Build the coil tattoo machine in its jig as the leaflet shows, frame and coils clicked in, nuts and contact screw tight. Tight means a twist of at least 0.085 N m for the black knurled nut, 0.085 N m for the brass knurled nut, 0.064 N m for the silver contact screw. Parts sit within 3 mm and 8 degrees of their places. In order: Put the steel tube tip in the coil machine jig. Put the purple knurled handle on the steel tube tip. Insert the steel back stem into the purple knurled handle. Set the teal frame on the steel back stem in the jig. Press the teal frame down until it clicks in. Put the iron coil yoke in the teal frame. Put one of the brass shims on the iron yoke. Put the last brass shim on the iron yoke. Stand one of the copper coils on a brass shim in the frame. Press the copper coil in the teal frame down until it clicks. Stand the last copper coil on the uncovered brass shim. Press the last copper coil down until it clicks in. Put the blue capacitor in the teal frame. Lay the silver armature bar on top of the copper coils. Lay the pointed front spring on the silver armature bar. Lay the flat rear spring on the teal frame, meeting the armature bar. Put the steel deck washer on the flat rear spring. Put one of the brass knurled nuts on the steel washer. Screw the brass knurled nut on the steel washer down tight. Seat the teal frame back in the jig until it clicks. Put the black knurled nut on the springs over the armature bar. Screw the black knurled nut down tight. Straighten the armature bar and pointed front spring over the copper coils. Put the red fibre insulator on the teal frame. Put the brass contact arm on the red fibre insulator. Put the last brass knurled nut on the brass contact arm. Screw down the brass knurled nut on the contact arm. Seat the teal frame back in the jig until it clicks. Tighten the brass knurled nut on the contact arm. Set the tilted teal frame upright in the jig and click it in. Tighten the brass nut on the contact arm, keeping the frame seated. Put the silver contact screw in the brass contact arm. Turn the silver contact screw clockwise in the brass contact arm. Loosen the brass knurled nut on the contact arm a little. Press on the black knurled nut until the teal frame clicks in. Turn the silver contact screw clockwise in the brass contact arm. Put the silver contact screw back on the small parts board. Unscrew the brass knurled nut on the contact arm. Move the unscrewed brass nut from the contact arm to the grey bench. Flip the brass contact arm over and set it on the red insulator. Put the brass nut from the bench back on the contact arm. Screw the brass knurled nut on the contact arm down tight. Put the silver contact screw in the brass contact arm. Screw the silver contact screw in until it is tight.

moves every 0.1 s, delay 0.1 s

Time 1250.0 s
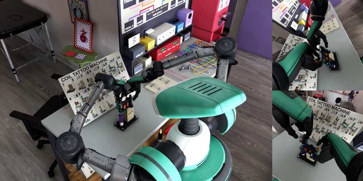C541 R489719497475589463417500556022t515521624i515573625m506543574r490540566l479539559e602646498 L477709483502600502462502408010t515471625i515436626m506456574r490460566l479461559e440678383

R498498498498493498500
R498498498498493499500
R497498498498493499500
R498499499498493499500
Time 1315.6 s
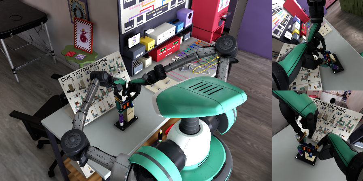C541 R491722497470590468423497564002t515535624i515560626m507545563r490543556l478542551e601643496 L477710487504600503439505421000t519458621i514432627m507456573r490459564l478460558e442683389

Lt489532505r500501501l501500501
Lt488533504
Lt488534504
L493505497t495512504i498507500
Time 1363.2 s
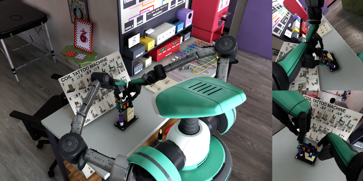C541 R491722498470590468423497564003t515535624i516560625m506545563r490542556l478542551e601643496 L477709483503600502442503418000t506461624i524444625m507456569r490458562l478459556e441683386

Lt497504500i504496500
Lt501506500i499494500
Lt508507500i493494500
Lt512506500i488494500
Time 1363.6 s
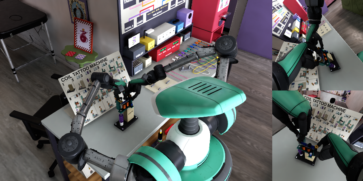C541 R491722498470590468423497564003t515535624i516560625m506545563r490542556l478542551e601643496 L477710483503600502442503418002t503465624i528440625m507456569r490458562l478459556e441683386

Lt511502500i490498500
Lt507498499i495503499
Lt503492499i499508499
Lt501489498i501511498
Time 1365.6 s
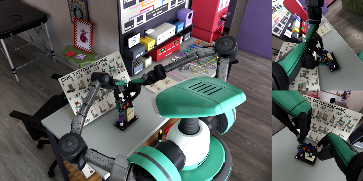C541 R491722498470590468423497564003t515535624i516560625m506545563r490542556l478542551e601643496 L477710483503600502442503418005t507467624i525438625m507456569r490458562l478459556e441683386

Lt509500500i493500500
Lt504495499i497506499
Lt501490498i501511498
Lt500489498i501511498
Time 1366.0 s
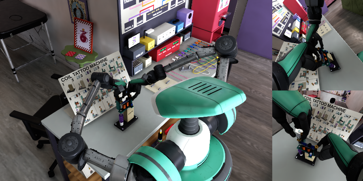C541 R491722498470590468423497564003t515535624i516560625m506545563r490542556l478542551e601643496 L477710483503600502442503419006t517468624i516437625m507456569r490458562l478459556e441683386

Lt498491498
Lt497491498i502509497
Li503509497
Lt497490498i504509497
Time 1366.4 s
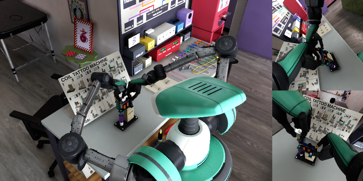C541 R491722498470590468423497564003t515535624i516560625m506545563r490542556l478542551e601643496 L477710483503600502442503419003t515465624i516440626m507456569r490458562l478459556e441683386

Li504509497
Lt499489497i504510497
Lt500489498
Lt501489498i501510498
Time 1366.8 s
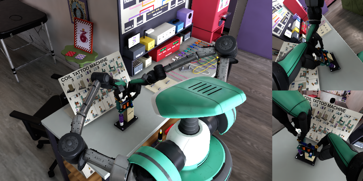C541 R491722498470590468423497564003t515535624i516560625m506545563r490542556l478542551e601643496 L477710483503600502442503418000t509463624i522442625m507456569r490458562l478459556e441683386

hold
Lt497501500i503499500
Lt495503500i505496500
Lt497504500i504494500
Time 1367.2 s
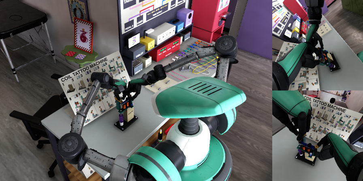C541 R491722498470590468423497564003t515535624i516560625m506545563r490542556l478542551e601643496 L477709483503600502442503418000t506461624i525446625m507456569r490458562l478459556e441683386

Lt502506500i498494500
Lt509507500i491494500
Lt513506500i488495500
Lt511502500i491498500
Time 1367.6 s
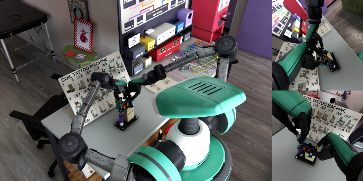C541 R491722498470590468423497564003t515535624i516560625m506545563r490542556l478542551e601643496 L477710483503600502442503419005t507467624i524438625m507456569r490458562l478459556e441683386

Lt506497499i496503499
Lt502491499i500509499
Lt500489498i501511498
Lt498491498i501510498
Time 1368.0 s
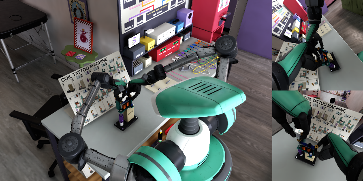C541 R491722498470590468423497564003t515535624i516560625m506545563r490542556l478542551e601643496 L477710483503600502442503419005t517467623i516438625m507456569r490458562l478459556e441683386

hold
Lt498492498i502509498
Lt498491498
Li503509497
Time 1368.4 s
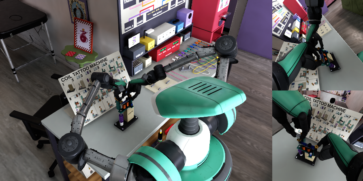C541 R491722498470590468423497564003t515535624i516560625m506545563r490542556l478542551e601643496 L477710483503600502442503419003t515466624i516440625m507456569r490458562l478459556e441683386

Lt498490497i503509497
Li503509497
Rt503518493r500501500 Lt500490497
hold
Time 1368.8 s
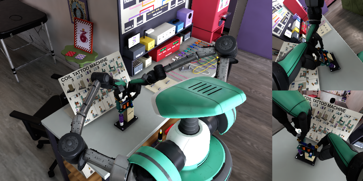C541 R491722498470590468423497564003t515535624i516560625m506545563r490542556l478542551e601643496 L477710483503600502442503418001t511465624i520441625m507456569r490458562l478459556e441683386

Lt499500500i501499500
Lt498504500i503496500
Li503496500
Lt501504500i500496500
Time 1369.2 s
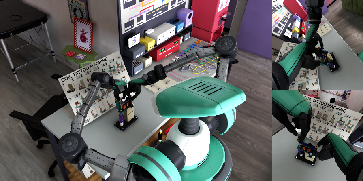C541 R491722498470590468423497564003t515535624i516560625m506545563r490543556l478542551e601643496 L477710483503600502442503418002t509465623i522440625m507456569r490458562l478459556e441683386

Lt505504500i496497500
Lt508503500i493498500
Lt507502500i493499500
Lt504498500i496502500
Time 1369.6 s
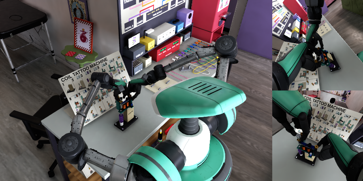C541 R491722498470590468423497564003t515535624i516560625m506545563r490543556l478542551e601643496 L477710483503600502442503419010t514470623i518435625m507456569r490458562l478459556e441683386

Lt502493499i499507499
Lt501488498i501511498
Lt499490498i502511498
hold
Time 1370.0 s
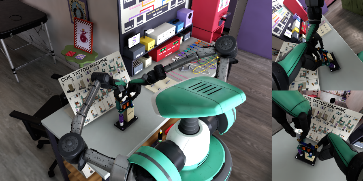C541 R491722498470590468423497564003t515535624i516560625m506545563r490543556l478542551e601643496 L477710483503600502442503419003t517465623i515439625m507456569r490458562l478459556e441683386

hold
Lt499492498
hold
hold
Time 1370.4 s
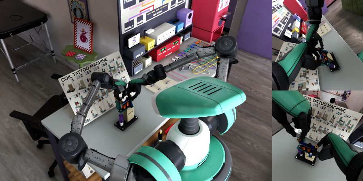C541 R491722498470590468423497564003t515535624i516560625m506545563r490543556l478542551e601643496 L477710483503600502442503418003t515465624i516440626m507456569r490458562l478459556e441683386

hold
Lt500492498
hold
Lt502492498i501508497
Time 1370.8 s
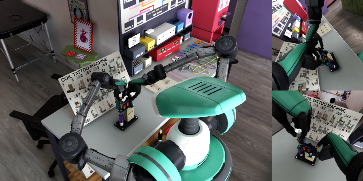C541 R491722498470590468423497564003t515535624i516560625m506545563r490543556l478542551e601643496 L477709483503600502442503418003t514465624i516440626m507456569r490458562l478459556e441683386

Lt502496498i501504498
Lt501502499i500497499
Lt500505500i500495500
hold
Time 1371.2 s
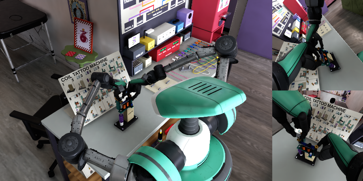C541 R491722498470590468423497564003t515535624i516560625m506545563r490543556l478542551e601643496 L477710483503600502442503418004t515466623i517439625m507456569r490458562l478459556e441683386

hold
Lt501501500
Li499499500
Lt499500500i499500500
Lt499501500m499501503r500500502l500500502
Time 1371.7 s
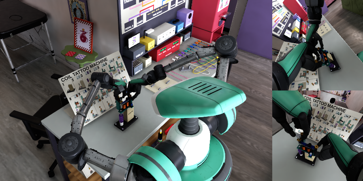C541 R491722498470590468423497564003t515535624i516560625m506545563r490543556l478542551e601643496 L477710483503600502442503419010t515470624i516435625m507456569r490458562l478459556e441683386

Lt499501501m499501505
Lt500501501i499500500m499500505r500502503l501502504
Lt500497500i500504500
L500499500t500495500
Lt500495500i500505500
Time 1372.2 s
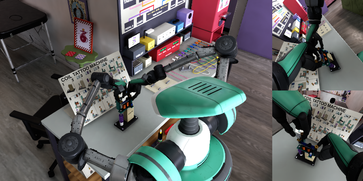C541 R491722498470590468423497564003t515535624i516560625m506545563r490543556l478542551e601643496 L477710483503600502442503419010t515471624i515435625m506456574r490460566l479461559e441683386

Lt500496500i500505500
Lt501500500i500501500
Lt501496498i501505498m500500499r500500499l500500499
Lt501491497i502508497m500500497r500500497l500500497
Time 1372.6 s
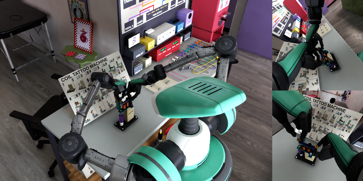C541 R491722498470590468423497564003t515535624i516560625m506545563r490543556l478542551e601643496 L477709483503600502442503419005t515467625i515439626m506456574r490460566l479461560e441683386

Lt500490497i501509497
Lm500500497r500500497l501500497
Lm500500497r500500497l501499497
Lt501491498m500500497r500500497
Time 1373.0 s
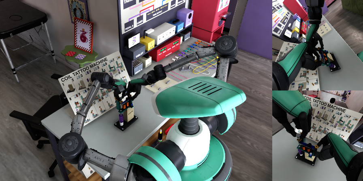C541 R491722498470590468423497564003t515535624i516560625m506545563r490543556l478542551e601643496 L477710483503600502442503419003t515467624i516440625m506456571r490460563l479461557e441683386

Li501507498m500500497r500500497l500500498
Lt501495499i500504499m500500497r500500497l500500498
Lt501497499i500502499m500500497r499499498l500499499
Lr499498500
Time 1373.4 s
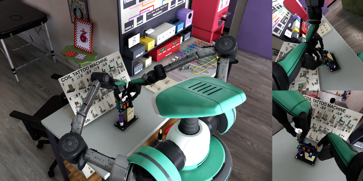C541 R491722498470590468423497564003t515535624i516560625m506545563r490543556l478542551e601643496 L477710483503600502442503419004t515466624i516440625m506456568r491460559l479461554e441683386

Lm500501500
Lr500499501l500500501
Rt501518493
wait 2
L500498500
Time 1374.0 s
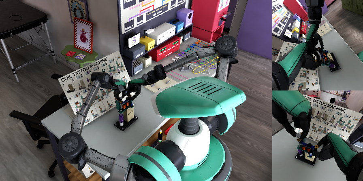C541 R491722498470590468423497564003t515535624i516560625m506545563r490543556l478542551e601643496 L477710483503600502442503419004t515467624i516439625m506457567r490459560l478460554e441683386

hold
L501498500
L501498499
hold
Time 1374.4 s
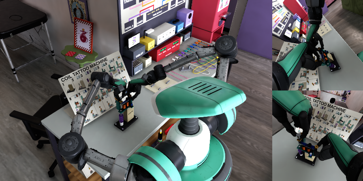C541 R491722498470590468423497564003t515535624i516560625m506545563r490543556l478542551e601643496 L477709483503600502442503418004t515467624i516439625m506457567r490459560l478460554e441683386

hold
hold
L500501500t501495499i501505499m500500501r500500501l500500501
L500502500t500494498i501506498
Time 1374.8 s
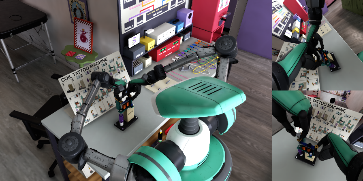C541 R491722498470590468423497564003t515535624i516560625m506545563r490543556l478542551e601643496 L477709483503600502442503419004t515467624i516439625m506457567r490459560l478460554e441683386

Lt500498500i500502500r500500499l501500500
Lt500501500i500499500m500500499r500500499l500500499
Lt500502500i499498500
Lt500502500i500498500
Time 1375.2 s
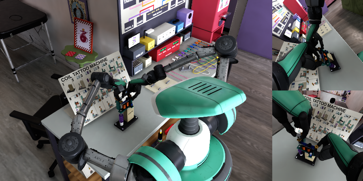C541 R491722498470590468423497564003t515535624i516560625m506545563r490543556l478542551e601643496 L477709483503600502442503419005t515467624i516438625m506457567r490459560l478459554e441683386

Lt500503500i500497500
Lt500503500m500500502r500500501l501500501
Lt500503500m500501503r500500502l500500502
Li499498500m500501504
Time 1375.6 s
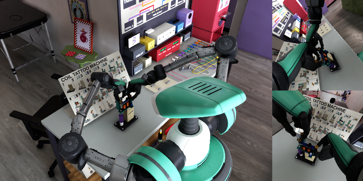C541 R491722498470590468423497564003t515535624i516560625m506545563r490543556l478542551e601643496 L477709483503600502442503419010t515471624i516435625m506457568r490459560l478460554e441683386

Lm500501503r500500502l500500502
Lm500500502r500500502
Lt501501500m500500502r500500502l500500502
Lr500500502
Lt500501500m500499502r500500502
L500500500500501500500t500498500i500502500m500498502r500501502l501501502
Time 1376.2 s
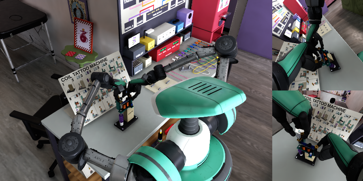C541 R491722498470590468423497564003t515535624i516560625m506545563r490543556l478542551e601643496 L477709483503600502442503419012t515472624i515433625m506458572r490459564l478460558e441683386

Lt500491498i501508498m500499500r500501500l501501500
L499500501499502501500t500497499i500504499m500499501r500501501l501501501
L499500502t500502501i500499501
L499500502499502501500
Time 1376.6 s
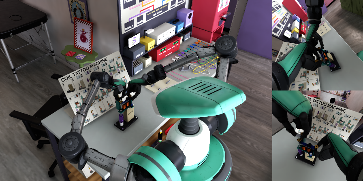C541 R491722498470590468423497564003t515535624i516560625m506545563r490543556l478542551e601643496 L477710483502600501441502420006t515468623i515438624m507456573r490460565l479461559e441683386

L499500501t500503501
L499499501500502501500
L499499502500502501500e502496504
L499500502499502501500e502496503
